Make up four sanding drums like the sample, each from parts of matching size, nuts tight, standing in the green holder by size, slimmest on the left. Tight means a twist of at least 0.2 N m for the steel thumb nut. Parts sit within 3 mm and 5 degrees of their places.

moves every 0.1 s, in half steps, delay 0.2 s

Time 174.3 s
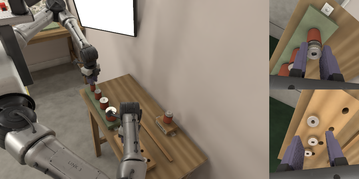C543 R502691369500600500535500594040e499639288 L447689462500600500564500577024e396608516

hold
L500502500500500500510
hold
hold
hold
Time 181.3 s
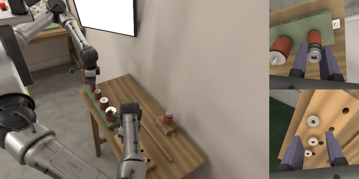C543 R502691369500600500535500594040e499639288 L447692462500600500499500600024e397610516

L500500500500568500500
L500500500
L500500500500504500500
hold
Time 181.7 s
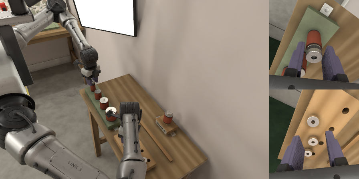C543 R502691369500600500535500594040e499639288 L447692462500600500564500577033e397609516

hold
hold
L500500500500454500500
L500500500500408500500
L500500500500388500500e500502500
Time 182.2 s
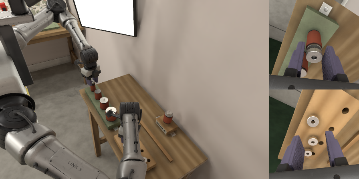C543 R502691369500600500535500594040e499639288 L447692462500600500563500578033e397609516

L500500500500388500500
L500500500500386500500
L500500500500386500500e498502502
L500500500500386500500
